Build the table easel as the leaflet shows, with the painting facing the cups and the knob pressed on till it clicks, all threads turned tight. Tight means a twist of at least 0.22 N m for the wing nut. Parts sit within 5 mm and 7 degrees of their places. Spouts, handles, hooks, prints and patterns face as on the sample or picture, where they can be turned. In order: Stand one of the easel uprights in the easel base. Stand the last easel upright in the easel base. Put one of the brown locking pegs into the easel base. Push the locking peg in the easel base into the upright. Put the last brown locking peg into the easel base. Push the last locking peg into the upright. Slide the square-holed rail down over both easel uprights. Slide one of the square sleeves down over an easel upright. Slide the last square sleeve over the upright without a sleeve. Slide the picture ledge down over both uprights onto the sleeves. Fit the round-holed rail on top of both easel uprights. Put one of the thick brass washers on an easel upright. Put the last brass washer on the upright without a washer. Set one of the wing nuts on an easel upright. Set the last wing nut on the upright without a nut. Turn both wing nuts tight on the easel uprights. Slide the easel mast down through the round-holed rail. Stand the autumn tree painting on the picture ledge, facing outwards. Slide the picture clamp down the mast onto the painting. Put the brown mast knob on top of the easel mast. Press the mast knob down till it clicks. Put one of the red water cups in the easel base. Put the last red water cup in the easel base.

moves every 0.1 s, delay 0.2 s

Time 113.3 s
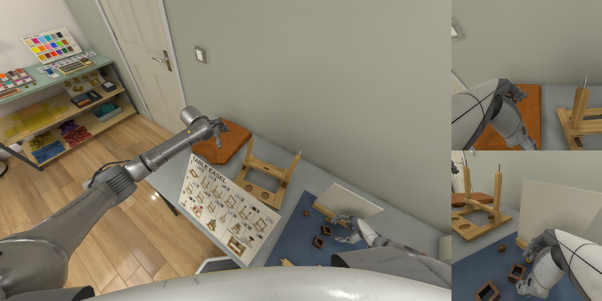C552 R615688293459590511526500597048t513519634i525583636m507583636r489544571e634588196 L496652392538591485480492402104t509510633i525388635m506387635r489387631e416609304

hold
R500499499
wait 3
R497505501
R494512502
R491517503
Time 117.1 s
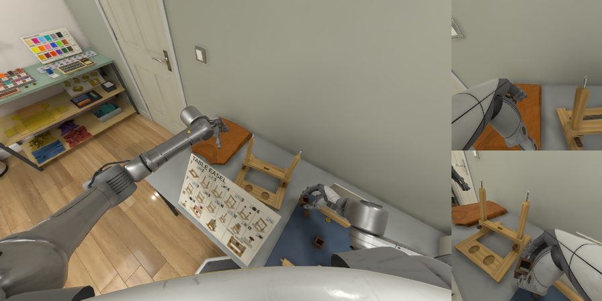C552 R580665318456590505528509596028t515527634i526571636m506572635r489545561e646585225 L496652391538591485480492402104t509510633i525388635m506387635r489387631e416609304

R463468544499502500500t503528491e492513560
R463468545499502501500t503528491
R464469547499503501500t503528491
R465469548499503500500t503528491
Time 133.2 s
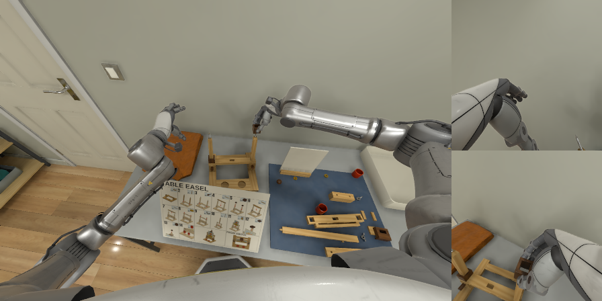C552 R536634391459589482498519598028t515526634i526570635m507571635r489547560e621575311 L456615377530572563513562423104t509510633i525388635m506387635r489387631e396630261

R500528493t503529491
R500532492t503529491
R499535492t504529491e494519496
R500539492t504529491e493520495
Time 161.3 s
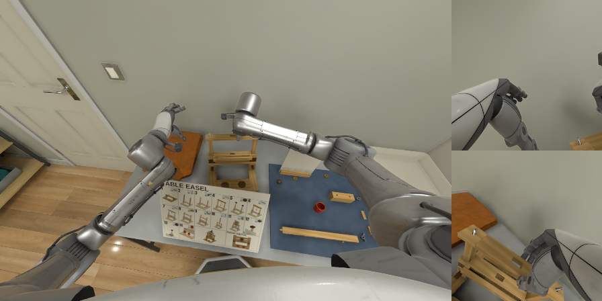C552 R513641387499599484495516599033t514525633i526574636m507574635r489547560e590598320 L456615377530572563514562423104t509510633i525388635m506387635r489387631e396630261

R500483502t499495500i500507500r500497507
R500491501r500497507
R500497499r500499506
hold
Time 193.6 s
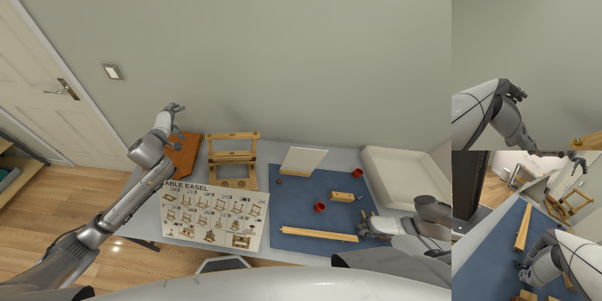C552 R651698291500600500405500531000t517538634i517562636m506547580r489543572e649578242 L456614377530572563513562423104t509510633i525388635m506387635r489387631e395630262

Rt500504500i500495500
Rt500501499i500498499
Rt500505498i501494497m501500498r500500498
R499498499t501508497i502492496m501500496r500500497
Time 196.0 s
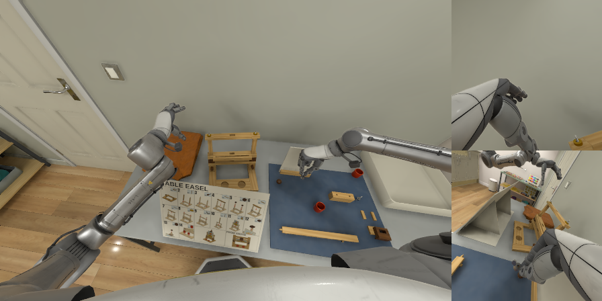C552 R577651346495598483407502536000t517543635i518557636m507548567r489547560e644567281 L456614377530572563513562423104t509510633i525388635m506387635r489387631e395630261

R443480530500501500500t501513495
R443480530500502500500t501513495
R443481529t501513496
R442482529500501499500t501513496
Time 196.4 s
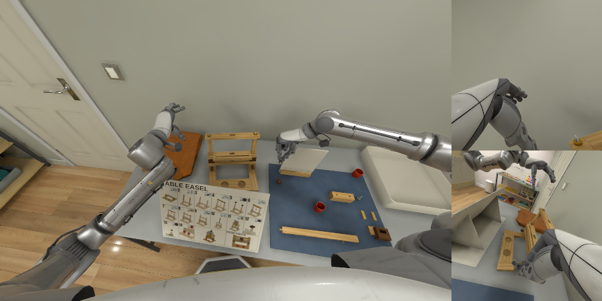C552 R554643359495598481407503537000t517543634i518557636m507548567r489547560e633573298 L456614377530572563513562423104t509510633i525388635m506387635r489387631e396630261

R441484528501501499500t501513496i503486495
R441485526501502499500t501513496
R440486525501502499500t500513496i502486495
R439486525501502499500t501513496e449500536
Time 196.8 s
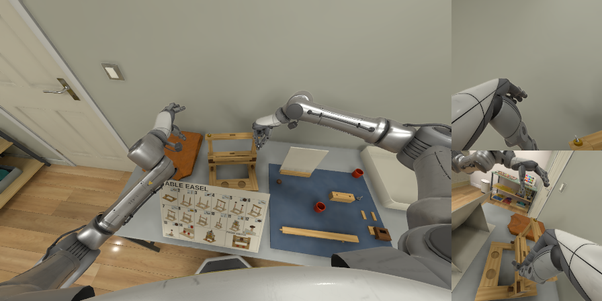C552 R533637370496598480408504539000t517543635i518557636m507548567r489547560e621577311 L456614377530572563513562423104t509510633i525388635m506387635r489387631e396630261

R439488524502502498500t501513495
R439490523502502498500t501513495
R439494520502502498500t501513495
R443497517502503498500t501513496
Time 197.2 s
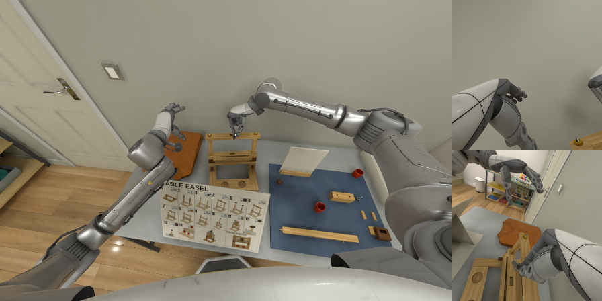C552 R504631383498598481409506541000t517543635i518557636m507548567r489547560e594577329 L456614377530572563514562423104t509510633i525388635m506387635r489387631e396630261

R458501511502503498500t501513496
R474504505t501513496
R490504501501501500500t501513496
Rt500513496
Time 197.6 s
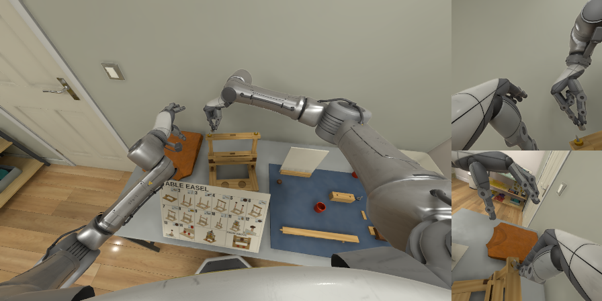C552 R484631390501598482411509545000t517543635i518557636m507548567r489547560e576577335 L456615377530572563514562423104t509510633i525388635m506387635r489387631e396630261

Rt500513496
Rt500513495
Rt500513495
R500499499t500513495
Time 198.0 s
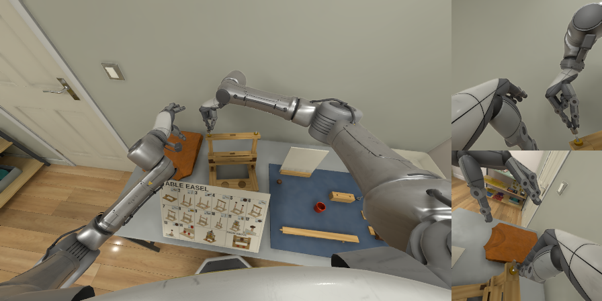C552 R482632390501598482411509545000t517543635i518557636m507548567r489547560e574577335 L456614377530572563514562423104t509510633i525388635m506387635r489387631e396630261

R501500499501500501500t500513496
R502503500503501503500t500513496
R502505499503501504500t500513496
R501505498t500513496
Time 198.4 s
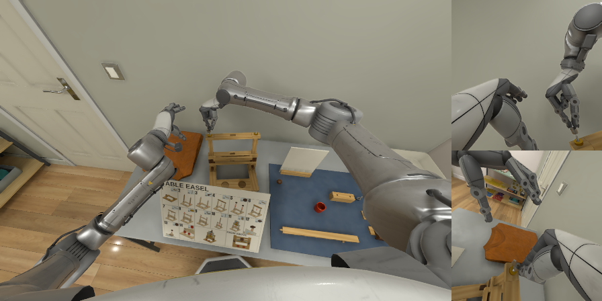C552 R482632390500599483411507545000t517543635i518557636m507548567r489547560e576579334 L456614377530572563514562423104t509510633i525388635m506387635r489387631e396630261

R501505498t500513495
R500505498t500513495
R500504498t500513495
R500503498t500513496
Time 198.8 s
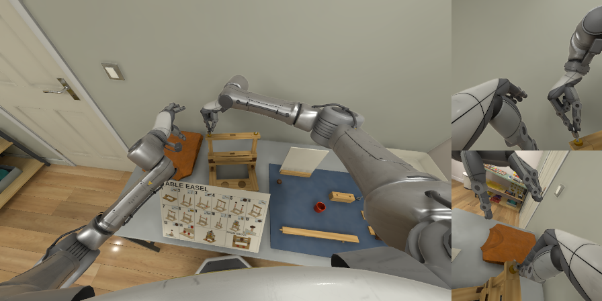C552 R482634390497599485411504546000t517543635i518557636m507548567r489547560e576580334 L456614377530572563513562423104t509510633i525388635m506387635r489387631e396630261

R501502498t500513496
Rt500513496
Rt500513496
Rt500513495
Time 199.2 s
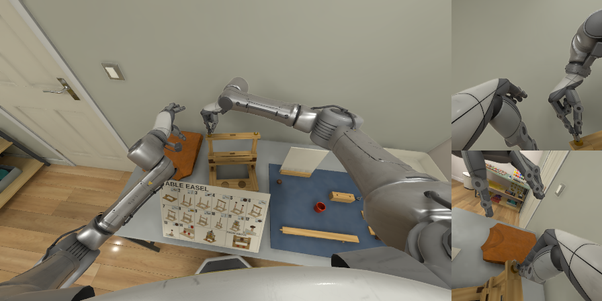C552 R482636390497599485411504546000t517543635i518557636m507548567r489547560e576581333 L456614377530572563514562423104t509510633i525388635m506387635r489387631e396630261

Rt500513495
Rt500507498i501493498
R501501498500501500500t500500501i500501500
Rt500499500
R501501498500500500500i500501500
R501496500t500500499i500502500
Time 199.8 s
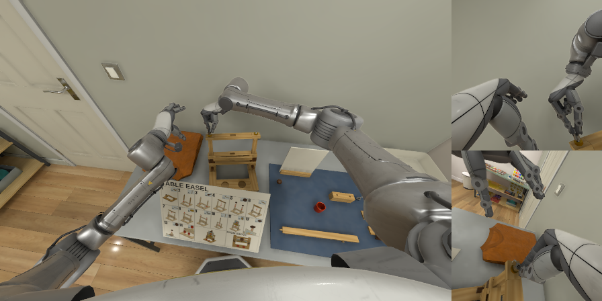C552 R482636390496599486412504547000t517541635i518557636m507548567r489547560e577581333 L456614377530572563514562423104t509510633i525388635m506387635r489387631e396630261

R500487501i499503500
R503479501t500497500i499508500m500500501
R509475499500502501500t499494499i498517500m500499506r500498505
R522480493500504502500t499492499i499513498m500498508e524491497
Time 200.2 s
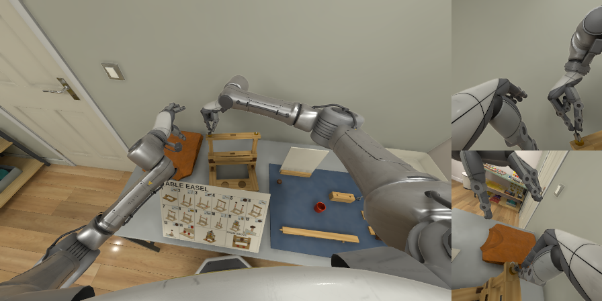C552 R482632390496599486412504546000t517539635i518558636m507548567r489547560e577579334 L456614377530572563514562423104t509510633i525388635m506387635r489387631e396630261

R540489486500504503500t499495499i499506499m500499507r500499506
R553497480499503503500t500498500m500501504r500499506
R560502477498502504500m500501504r500499505
R562505477498502504500m500500502r500499504
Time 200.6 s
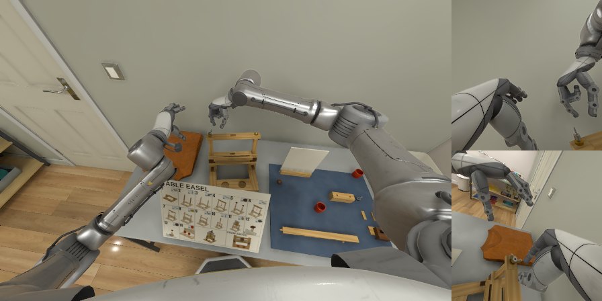C552 R497627386492599486414501551010t516532634i516570635m507547576r489545567e594578329 L456615377530572563514562423104t509510633i525388635m506387635r489387631e396630261

R562508477498502503500m499500502
R561509477498501502500m499500502
R561511477498501502500
R561512478499502501500e542489463
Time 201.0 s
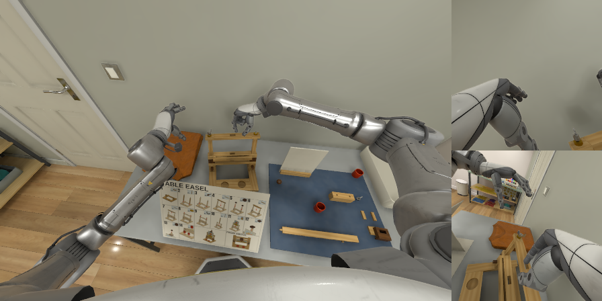C552 R522630377487598485416497554010t515532634i516569635m507547579r489544571e617578314 L456615377530572563513562423104t509510633i525388635m506387635r489387631e396630261

R561513478499503501500m500500501e538486463
R561513478499503501500
R560513479499503501500
R559515479499503500500
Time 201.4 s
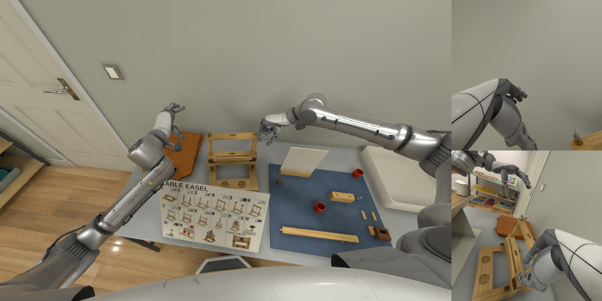C552 R548635368484598484418496557010t515532634i516569635m507547580r489544571e634572297 L456614377530572563513562423104t509510633i525388635m506387635r489387631e395630261

R559515480499503499500
R559516480499504499500
R558516480500504499500
R558517480500504499500
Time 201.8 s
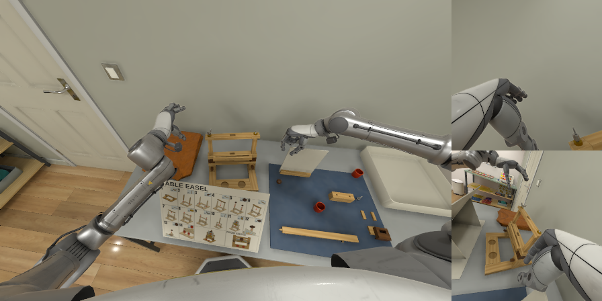C552 R570641360484597485420496560010t515532634i516569635m507547580r489544571e642567285 L456615377530572563513562423104t509510633i525388635m506387635r489387631e395630261

R558517480500504498500
R558518481500505498500e508490479
R559519482501506497500e507491480
R558520482501506497500e505496483
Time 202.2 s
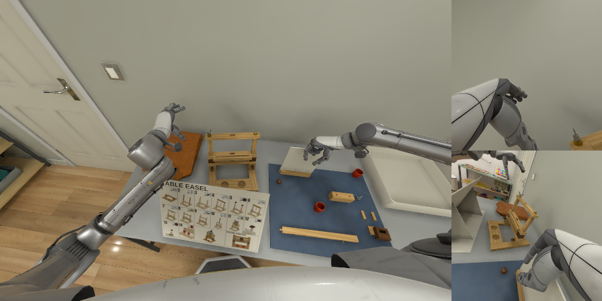C552 R598650351484598486425497566010t515532634i516569635m507547580r489544571e649560270 L456615377530572563513562423104t509510633i525388635m506387635r489387631e395630261

R558521482501506497500
R557521482501506496500
R556523483501507496500
R556524483502508496500
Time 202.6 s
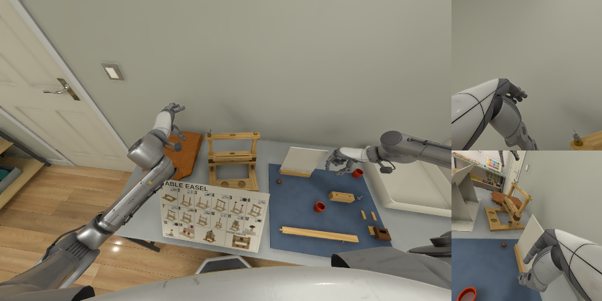C552 R623659344487599490431499573010t516532634i516569635m507547580r489544571e651559262 L456614377530572563513562423104t509510633i525388635m506387635r489387631e395630261

R556525483502509495500
R556526484502509495500e498518492
R554529485503510494500
R551531486503511494500
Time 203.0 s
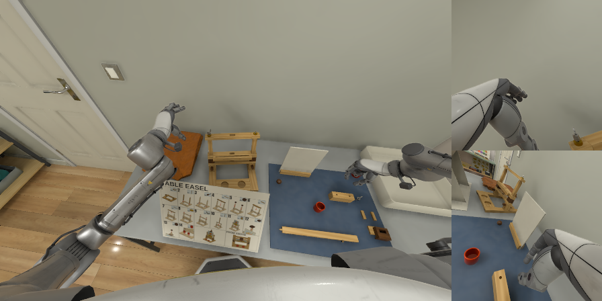C552 R644668339491599493440500580010t515532634i516569635m507547580r489544571e651564258 L456614377530572563513562423104t509510633i525388635m506387635r489387631e395630261

R547534487503512494500
R536531491503511494500
R520525494502509496500
R508515497502506497500
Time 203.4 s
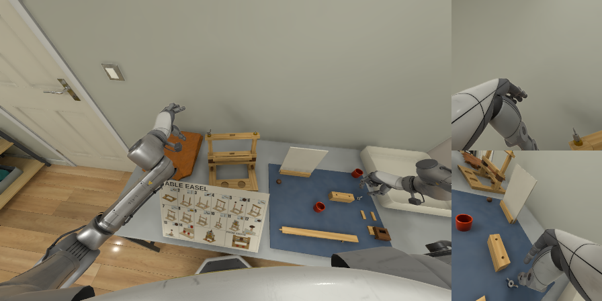C552 R666683334497600498453500588010t515532634i516569635m507547580r489544571e649576255 L456615377530572563513562423104t509510633i525388635m506387635r489387631e395630261

R501506499501503498500
R499500500
hold
Ri500499500
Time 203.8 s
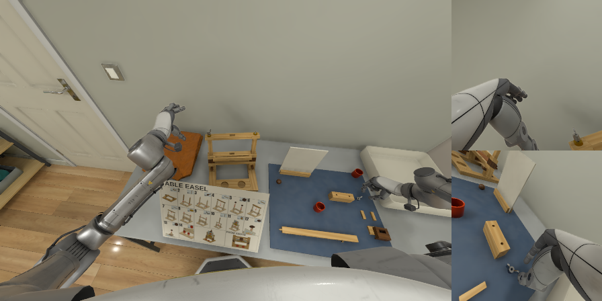C552 R670688333500600500460500592010t516532634i516569635m507547580r489544571e647582254 L456615377530572563513562423104t509510633i525388635m506387635r489387631e395630261

hold
hold
R498498500
hold
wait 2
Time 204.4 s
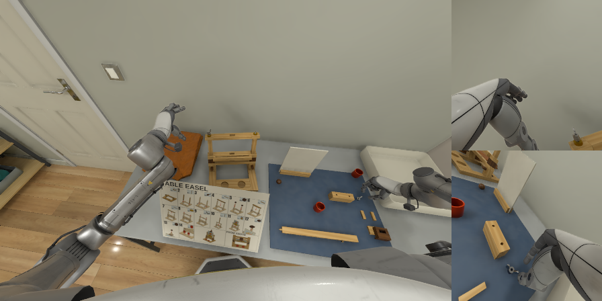C552 R670688333500600500460500592010t516532634i516569635m507547580r489544571e647582254 L456615377530572563513562423104t509510633i525388635m506387635r489387631e395630261

R499503499t500501500
R499508499t500505499i500496499m500500499r500500499
R499514499t500501500i500500501m501500500r500499500e494513509
R499516499500501500500t500502500i500499500m501500500
R499514500t500506499i501495499m500500498r500500499
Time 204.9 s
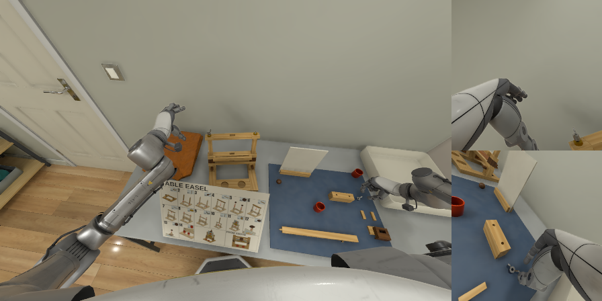C552 R670690333500600500460500592008t516533634i517568635m507547580r489544571e646584255 L456615377530572563513562423104t509510633i525388635m506387635r489387631e395630261

R498510499t500499500i500500499m499500500r500501500
R499506499i500502500
R500505498r500500501
hold
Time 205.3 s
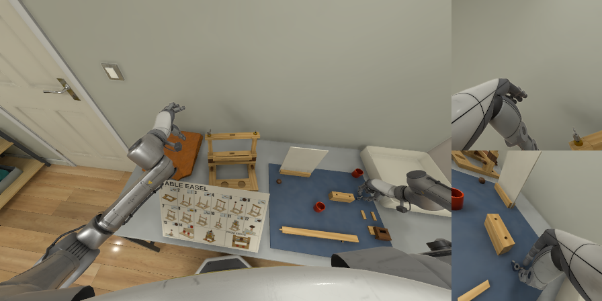C552 R669696333500600500461500592002t516537633i517564634m507547579r489543570e644589258 L456614377530572563513562423104t509510633i525388635m506387635r489387631e395630261

hold
hold
hold
Rt500503501i499499501
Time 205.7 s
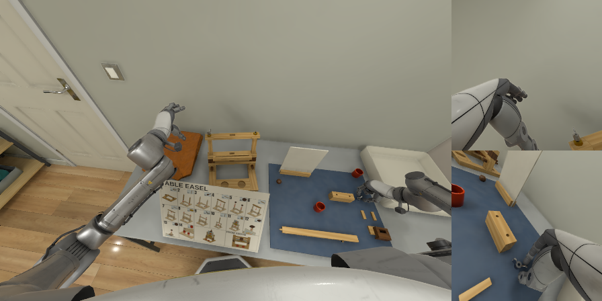C552 R670698333500600500461500592008t516534634i517567635m507547580r489544571e643591258 L456614377530572563513562423104t509510633i525388635m506387635r489387631e395630261

R498498500t501504501i500497501
Rt501505500i500496500
Rt501506500i501494500
Rt501506500i501494500
Rt501505500i501495500
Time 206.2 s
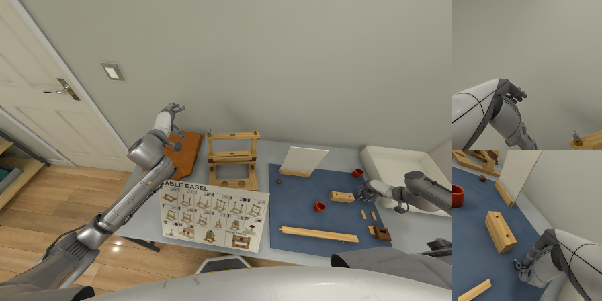C552 R669698333500600500461500592000t517539635i517563636m507547580r489544571e643590258 L456614377530572563513562423104t509510633i525388635m506387635r489387631e395630261

Rt501505500i501494500
Rt500503499i500496499
Rt501507497i501492497m500500498r500500498
Rt501511495i502489495m500500496r500500497
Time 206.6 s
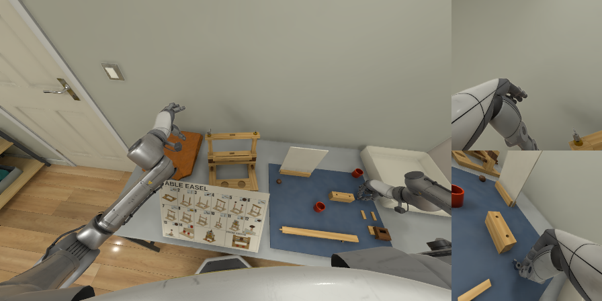C552 R669698333500600500461500592000t517543635i518560637m506547580r489544571e643590258 L456614377530572563513562423104t509510633i525388635m506387635r489387631e395630261

Rt501512495r500500497
Rt501512496i502489496m500500497r500500497 Li499500500m500507500r500502500
Rt501511497m500500497r500500497 Li496500500m499528494r499521500
Rt501511497m500500497r500500497 Li493500500m499554474r499555485
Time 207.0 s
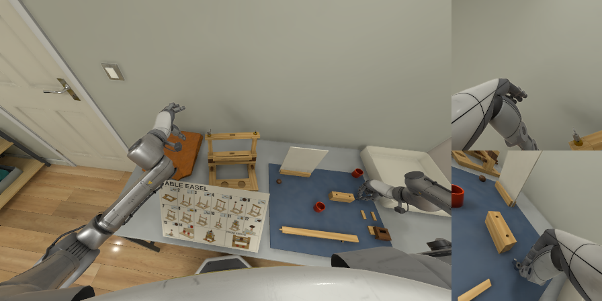C552 R669698333500600500461500592000t517544634i518558635m506547576r489544568e643590258 L456614377530572563513562423104t509510633i525388635m506388635r489387631e395630261

Rt501510497m500500497r500500497 Li493500500m500555451r500563458
Rt501510496m500500497r500501497 Lm501533458r501543444
Lm501510477r502515458
Rt501510496m500500497r500501497 Lm501502492
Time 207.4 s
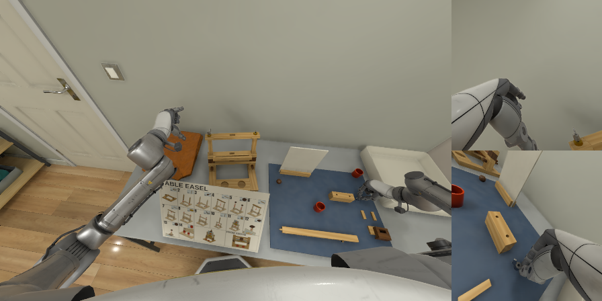C552 R669698333500600500461500592000t517544634i519559636m507547572r489544564e643590258 L456614377530572563513562423074t509510633i517388634m506451591r488455591e395630261

Lm500501494r501500494
Rt501511497m500501498r500501498 Lr500500498
hold
hold
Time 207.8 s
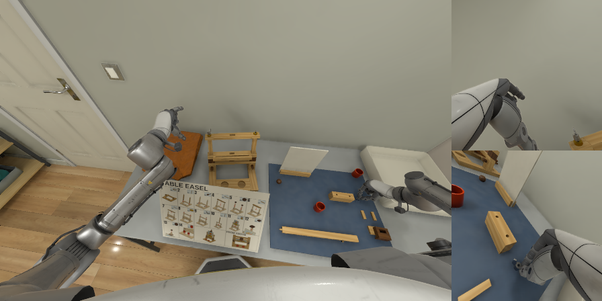C552 R669698333500600500461500592000t517544634i519558636m507548569r489545561e643590258 L456614377530572563513562423074t509510633i517388634m507453581r490457572e395630261

R500493499 L499498499496499500500t501495501i500508502
R499486499 L500497500491499499500t501491501i499512502
R495475499500497500500 L503497502484500498500t502489501i500514501
R487466498499494501500 L507500504478501498500t502490500i500511500
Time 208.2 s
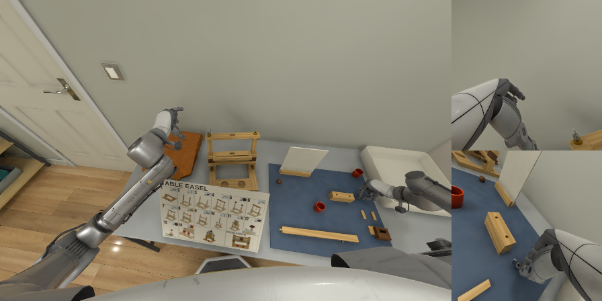C552 R670695333500600500461500592000t517544634i519559636m507548569r489546561e644588257 L456614377530575559514557419065t509505634i516395636m506453580r489457572e394628264

R473459499498491501500 L511504505473502498500t501491500i500509500
R460459499497489501500e513452497 L514508507471502499500t502491500i500509500
R451461501497489502500e510455504 L518510510470501501500t502490500i500510500
R446465504498490502500e506461507 L521512512471499502500t502491500i500510500
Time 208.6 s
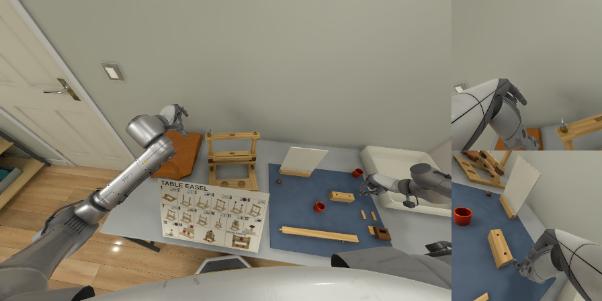C552 R659680333500600497450502587000t517544634i519559636m507548569r489546561e650571254 L461617379533590527514524404046t511493634i516409636m506453580r489457572e393618282

R444469506498491502500e503468509 L524512514472496504500t502491500i500510500
R443471508498491502500e500472515 L525510516472493506500t502491500i500510500
R443473511498492502500e498480518 L523510516474489507500t501492500i500511500
R442474514498493502500 L521510515476487508500t501492500i500507500
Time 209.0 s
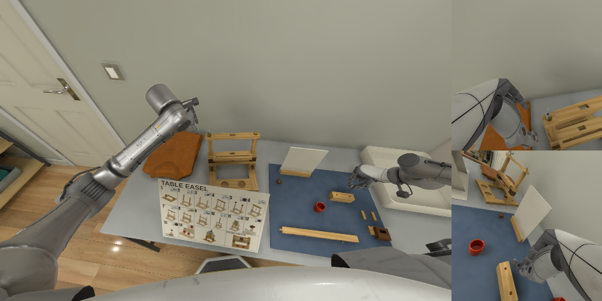C552 R637668336499600494439504579000t517544634i519559636m507548569r489546561e652556257 L471623383529595489519483403028t513481634i516421636m506454580r489457572e407607302

R442475515499493502500 L517510513478486508500t501492500i500507499
R443475516499493501500 L513509510480486507500i500503499
R443476518499494501500 L508508506485490505500t501490497i502514496m500499499r500500498e530478521
R443476521499494501500 L503506502490494502500t500499500i500501500m500499500r500499500e515484514
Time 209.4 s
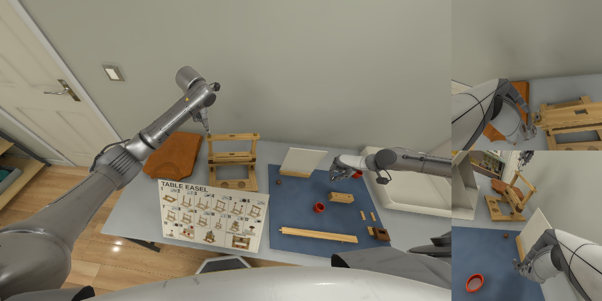C552 R613658342498600491431505572000t517544634i519559636m507548569r489546561e651551264 L478629388524589462540455420014t515472634i517430635m507454580r489457572e426596315

R444477523499494501500 Lt500499501
R445476524499495501500 Lt500493499i500505499m500500499r500499500
R446478526499495501500 Lt503474491i504524490m500500496r500500497
R448478528499495501500 L499499498500500500500t500499500i499498500m500501500r500501500
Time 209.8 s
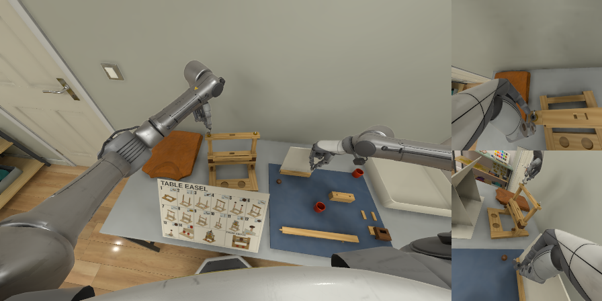C552 R590647352498599489425506566000t517544634i519559636m507548569r489546561e648556273 L479629388524586455545449427008t516467634i517434635m507453580r489456571e430591319

R449479530499495501500 Lt499508503i498488504m500500502
R449479531499495500500 Lt498510503i497487504m500500502
R450479533500495500500e471516546 Lm500500501
R451480535500495500500
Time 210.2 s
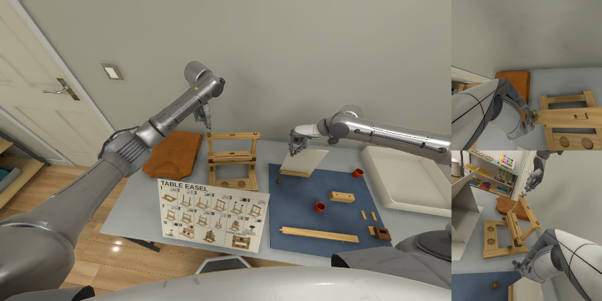C552 R571640363498599487421506561000t517544634i519559636m507548569r489546561e643564284 L479629388524586455545449427005t516465634i517434635m507453580r489457571e430591319

R452481537499495500500 Li500499500
R453482537499495500500
R456486538499495500500
R460491536499494500500
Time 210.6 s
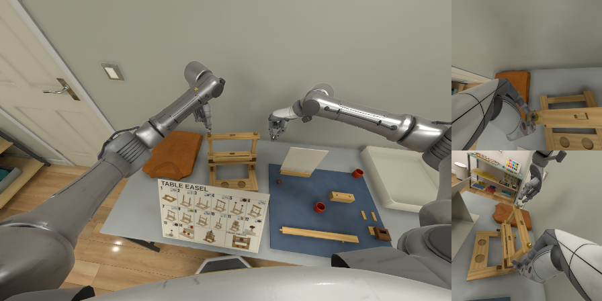C552 R549632381499599485416508554000t517544634i519559636m507548569r489546561e626570308 L479629388524586455545449427009t516467634i517432635m507453580r489457571e430591318

R472499526499494500500
R484505513500495500500
R494505504 L500499498
hold
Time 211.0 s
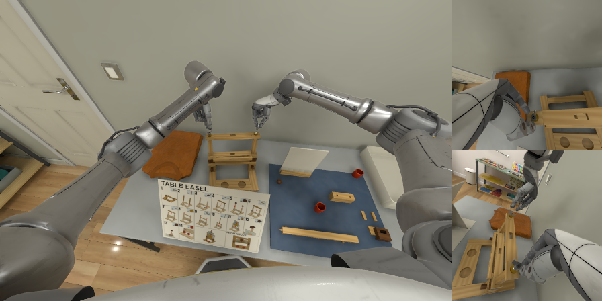C552 R537631392501598482412509546000t517544634i519559636m507548569r489546561e611573320 L480629388524586455545449427009t516467634i517432635m507453580r489457571e430591318

hold
R500499498500500500500
hold
hold
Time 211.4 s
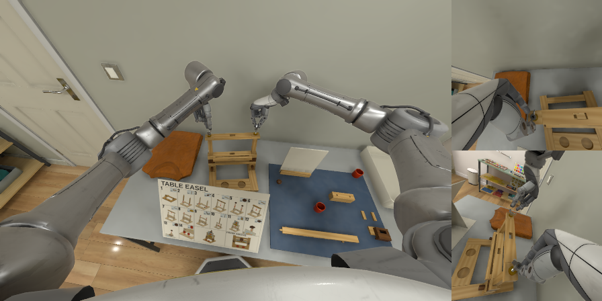C552 R536632393500599483411508546000t517544634i519559636m507548569r489546561e610573321 L480629388524586455545449427009t516467634i517432635m507453580r489457571e430591318

R500501498501500502500
R501504497502500504500
R502505496502500503500
R501505497
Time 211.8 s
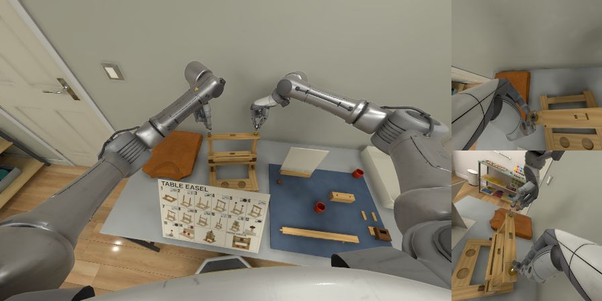C552 R537633392498599484411505546000t517544634i519559636m507548569r489546561e611574319 L480629388524586455545449427009t516467634i517432635m507453580r489457571e430591318

R499505498
R498505498
R498505498
R499503498
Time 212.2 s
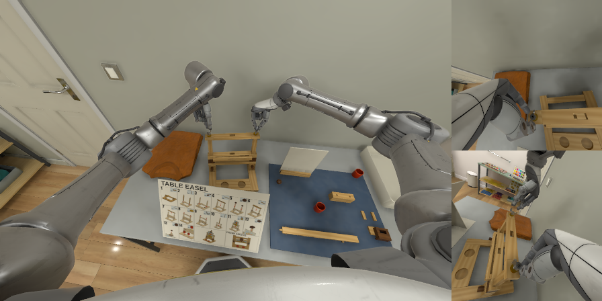C552 R537635392497599485411504546000t517544634i519559636m507548569r489546561e612576318 L480629388524586455545449427009t516467634i517432635m507453580r489457571e430591318

hold
hold
Le497493504
Le488483507
